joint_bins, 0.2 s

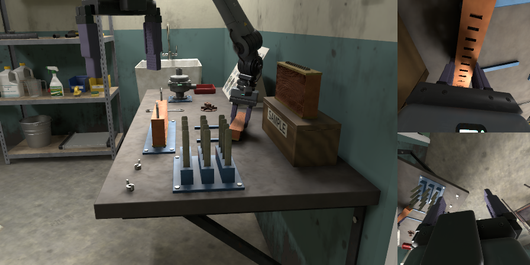R joints 16 -8 -32 86 7 -104 25, 463 2 315, 0 0 -100, 0 -100 0, 94. L joints 26 48 -103 31 -23 27 -147, 200 599 32, -10 -12 -99, -84 -52 15, 39. Torso joints 760. Base. Camera 903 -254 374, -69 64 -33, 68 73 -2

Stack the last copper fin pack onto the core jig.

128 128 128 128 128 128 128 255 132 145 131 157 124 115 127 79 128 128 128 128
